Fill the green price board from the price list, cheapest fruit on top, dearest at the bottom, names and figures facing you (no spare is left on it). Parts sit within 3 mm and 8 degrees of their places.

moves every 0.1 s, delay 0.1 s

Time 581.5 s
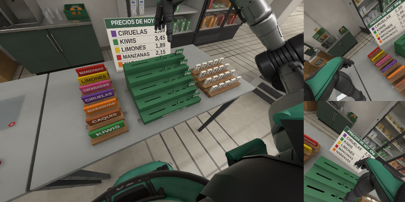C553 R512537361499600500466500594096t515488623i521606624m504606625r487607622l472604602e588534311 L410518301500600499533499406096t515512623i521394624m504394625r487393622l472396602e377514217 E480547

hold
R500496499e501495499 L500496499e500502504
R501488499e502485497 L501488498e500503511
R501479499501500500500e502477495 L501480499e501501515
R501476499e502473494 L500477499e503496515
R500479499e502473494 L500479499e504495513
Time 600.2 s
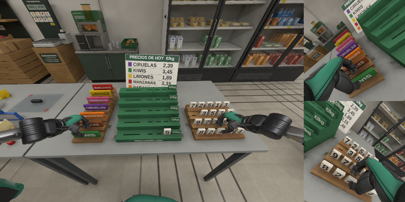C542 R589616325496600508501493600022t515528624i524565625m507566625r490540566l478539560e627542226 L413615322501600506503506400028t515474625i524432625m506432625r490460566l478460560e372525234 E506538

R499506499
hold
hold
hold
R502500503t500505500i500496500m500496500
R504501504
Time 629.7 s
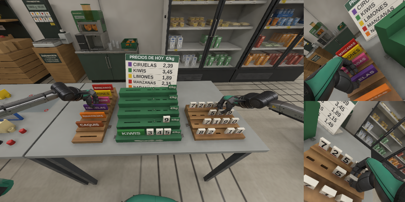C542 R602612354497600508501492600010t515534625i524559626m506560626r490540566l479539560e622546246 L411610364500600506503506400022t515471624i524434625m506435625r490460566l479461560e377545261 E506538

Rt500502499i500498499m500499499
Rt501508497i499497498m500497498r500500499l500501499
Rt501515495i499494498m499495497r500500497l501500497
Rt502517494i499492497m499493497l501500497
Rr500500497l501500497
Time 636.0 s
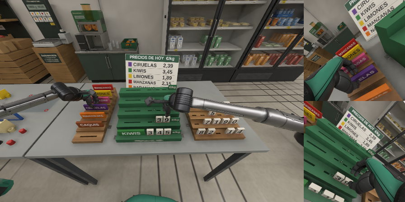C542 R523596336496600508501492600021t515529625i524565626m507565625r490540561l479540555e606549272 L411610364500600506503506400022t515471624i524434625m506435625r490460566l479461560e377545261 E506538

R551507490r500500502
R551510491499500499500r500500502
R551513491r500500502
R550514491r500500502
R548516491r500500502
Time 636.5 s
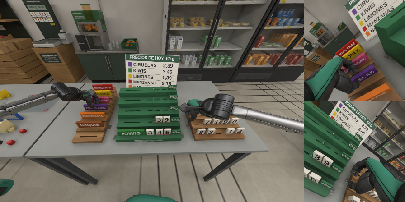C542 R551601331497600508501492600021t515529625i524565626m507565625r490540564l478539559e622546249 L411610364500600506503506400022t515471624i524434625m506435625r490460566l479461560e377545261 E506538

R545517492
R539517493
R533517494
R525518495
R518517497
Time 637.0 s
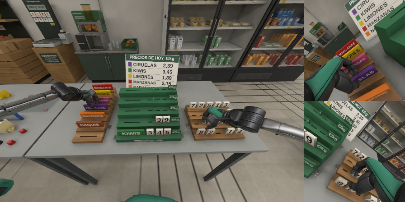C542 R572610327497600508501492600021t515529625i524565626m507565625r490540566l478539559e626543234 L411610364500600506503506400022t515471624i524434625m506435625r490460566l479461560e377545261 E506538

R510515498
R504512499
hold
R499502500
hold
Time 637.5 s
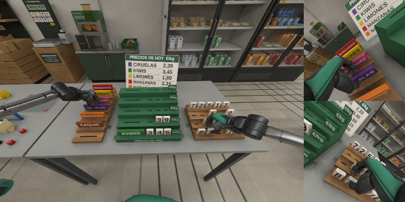C542 R576616327497600508501492600021t515529625i524565626m507565625r490540566l478539559e626544234 L411610364500600506503506400022t515471624i524434625m506435625r490460566l479461560e377545261 E506538

hold
R502502498t500504500i500496500m500497500
R504504497499500499500t500506500i500494500m500495500
R503505498i500494500m500495500
R501503499t500505500i500494500m500494500
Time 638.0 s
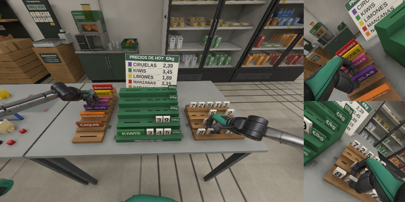C542 R576618326498600507501493600012t515534625i524560626m507560626r490540566l478539559e626544233 L411610364500600506503506400022t515471624i524434625m506435625r490460566l479461560e377545261 E506538

R500502500t500505500i500494500m500494500
Rt500502499i499498499m500499499
Rt501508497i499497498m499498498r500500499
R500501499t501514495i498494498m499495497r500500497l501501498
Rt502517494i498492497m499493497
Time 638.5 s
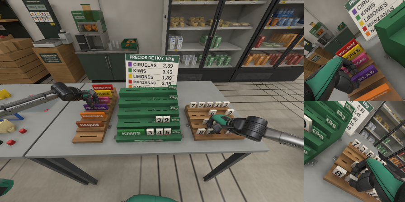C542 R577618326498600507501493600008t515535624i524558625m506559625r490540565l478539559e626544233 L411610364500600506503506400022t515471624i524434625m506435625r490460566l479461560e377545261 E506538

Rt502515495r500500497l501501497
R500498500t502515495i499491497m500492497r500500497
R500495500r500500497l500500498
R501488500r500500497l500500498
R500481500
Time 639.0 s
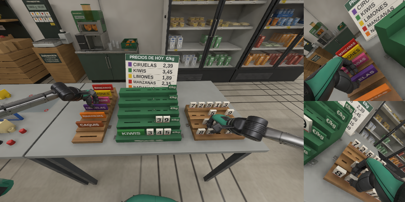C542 R576617326498600507501493600007t515535624i524557626m507558625r490540561l479540555e626544233 L411610364500600506503506400022t515471624i524434625m506435625r490460566l479461560e377545261 E506538

R497473501i498492497r500501497l500501498
R492468502
R479466504
R465468506500500501500r499501499l500501498
R457473508e492501533
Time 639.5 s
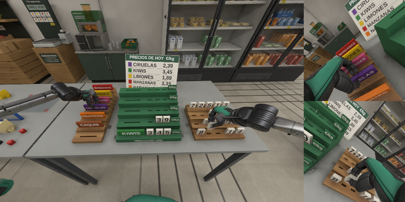C542 R570601327498600507501493600007t515535624i524557626m507558625r490541557l479541552e626542236 L411610365500600507503507400022t515471624i524434625m506435625r490460566l479461560e377545261 E506538

R453478508e489501539
R452482508r500501499
R451485507
R450487507
R449488508
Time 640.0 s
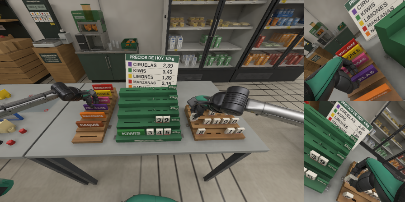C542 R544591331497600507501493600007t515535624i524557626m507558625r490542556l478542551e617544259 L411610364500600506503506400022t515471624i524434625m506435625r490460566l479461560e377545261 E506538

R449490508
R449492508
R449495508
R449498507501500501500
R450502507
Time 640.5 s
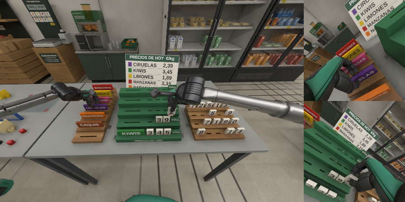C542 R517587335497600506501494600007t515535624i524557626m507558625r490542556l478542551e597546280 L411610364500600506503506400022t515471624i524434625m506435625r490460566l479461560e377545261 E506538

R454507507
R462514505
R472520503
R485523502
R496524500
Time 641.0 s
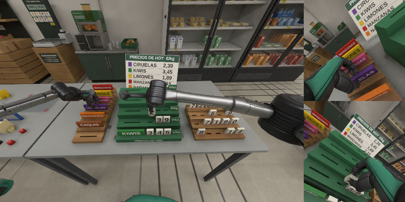C542 R496594338496600506501494600007t515535624i524557626m507558625r490542556l478542551e581550288 L411610364500600506503506400022t515471624i524434625m506435625r490460566l479461560e378545261 E506538

R500520499
R500514499
R500507500
R500502500
hold
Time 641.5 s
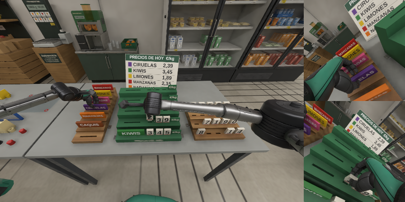C542 R495602338496600507501493600007t515535624i524557626m507558625r490542556l478542551e580553288 L411610364500600506503506400022t515471624i524434625m506435625r490460566l479461560e377545261 E506538

hold
R500501499499500499500
R500503499498500498500
R499505500
R499505500
R500505499
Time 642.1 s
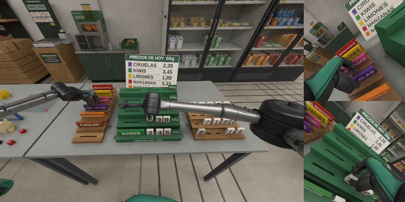C542 R495604338497600505501495600007t515535624i524557626m507558625r490542556l478542551e579553288 L411610364500600506503506400022t515471624i524434625m506435625r490460566l479461560e377545261 E506538

R501505499
R500506500
R500506500
R500506500
R500506500
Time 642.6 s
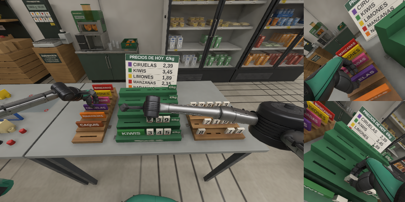C542 R495607338497600505501495600007t515535624i524557626m507558625r490542556l478542551e579554288 L411610364500600506503506400022t515471624i524434625m506435625r490460566l479461560e377545261 E506538

hold
hold
hold
Rt501508498i499496499m499496499 L501501500t500495500i499505500m500505500
R500499500t500499500i500499500m500499500 L502502500
R500498500i500501500m500501500 L501503500t500495500i500506500m500505500
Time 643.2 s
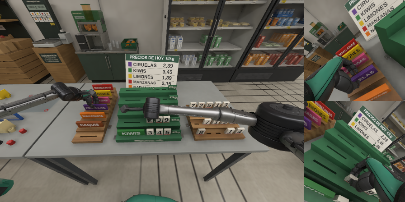C542 R495608338497600505501495600008t515535624i524558626m506558626r490542556l478542551e579555288 L412610364500600506503506400017t515469624i524437626m506437625r490460566l479461560e378545261 E506538

R500496500t500499500i500502500m500502500 Lt500496500i500505500m500505500
R500490500t500499500i500503500m500503500 Lt500496500i500505500m500505500
R502484500t500498500i500503500m500503500 Lt500501500i500504500m500500499
R508479501t500495500i500506500m500505500r500500503l500499503 Lt500493498i499503499m500502499l500500499
R515475503r500499504 Lt501486495i499505497m500505497r500500497l500500497
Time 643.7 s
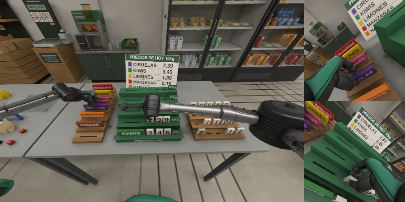C542 R496603338497600505501495600015t515532625i524561626m507562626r490542556l478542551e580552288 L412611365500600507503507400010t515467625i524443626m506442625r490460566l479461560e378545261 E506538

R530478505r500497504l501498506 Lt502481494i498507497m499508497l501500497
R543482507r500499505 Lt502483494r500500497
R551489508r500499504l500500503 L501498500i499509497r500500497l501499497
R553493508500500500500r500501503l500500502 L501495500m500508496
R554496508r500500502l500500502 L500488500r500500497l500500498
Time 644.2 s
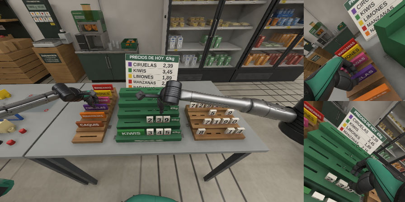C542 R516593342497600506501494600022t515528625i524566626m506565626r490540564l478540558e598546279 L412610364500600506503506400007t515464624i524442626m506442625r490460561l479461555e377545261 E506538

R554499509r500500502 L501482499i498509497r500500497l500500498
R554502509 L505475497
R554504508 L511469494
R554505508 L522467490500501499500r500499498l500499498
R554506509501500500500 L533471485
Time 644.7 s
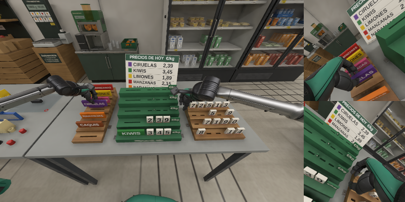C542 R546594346498600506501494600022t515528625i524566626m506565626r490540566l478540559e614544263 L415598363500600507503507400007t515464624i524443626m507442625r490460558l479460553e376542259 E506538

R553508509 L540477483
R553510508 L543485481r499498499l500499499
R550512508 L545491480
R547514508 L545496480
R541515506 L546502480
